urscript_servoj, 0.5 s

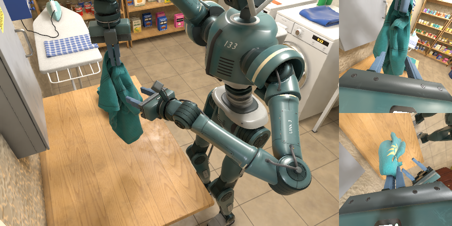R joints 137 -3 -128 53 -30 94 147, 499 -6 511, 0 1 -100, -97 26 0, 5. L joints 56 56 -54 122 -84 27 -17, 460 50 404, 39 -91 -18, -92 -39 1, 54. Torso joints 487. Base. Camera 641 690 928, -31 -67 -68, -91 42 0
servoj([2.3939, -0.0527, -2.2387, 0.9337, -0.5307, 1.6394, 2.5582]) # right
rq_move(244) # right
servoj([0.9695, 0.9749, -0.9355, 2.1320, -1.4664, 0.4672, -0.3033]) # left
rq_move(129) # left
set_torso([0.487])
set_base([0.000, 0.000, 0.0000])

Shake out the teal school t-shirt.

servoj([2.3944, -0.0527, -2.2392, 0.9347, -0.5302, 1.6390, 2.5612]) # right
rq_move(255) # right
servoj([1.0208, 0.8928, -1.0074, 2.0919, -1.5898, 0.4500, -0.2034]) # left
rq_move(148) # left
set_base([0.000, 0.000, -0.0001])
